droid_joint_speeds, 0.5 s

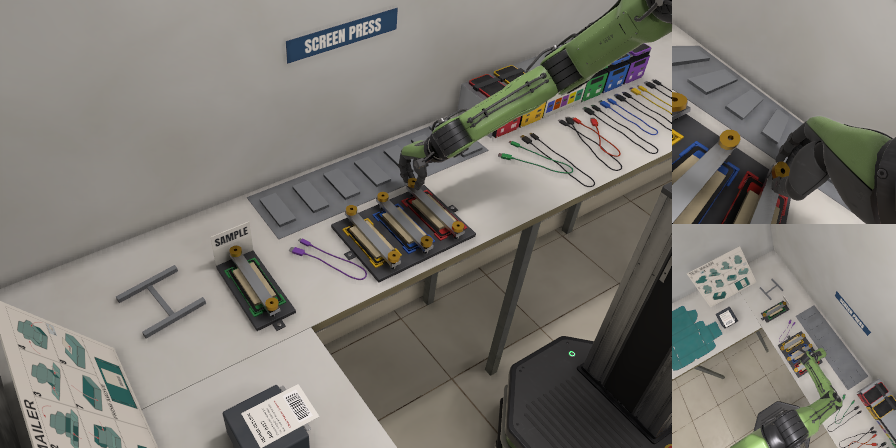R joints -11 37 80 -73 96, 314 -527 57, -3 0 -100, -1 -100 0, 19, tips 15 30 125, 24 64 125, 6 65 126, -11 43 56. Torso joints 891. Base. Camera 1117 437 1128, -37 -61 -70, -85 52 -1

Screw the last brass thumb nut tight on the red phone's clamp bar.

[0.13, -0.05, -0.11, -0.23, 0.30, 0.75, -0.002, -0.034, 0.008, 0.002, 0.014, 0.000, 0.000, 0.020, 0.004, 0.000, 0.000, 0.000, 0.000, 0.000, 0.000, 0.000]
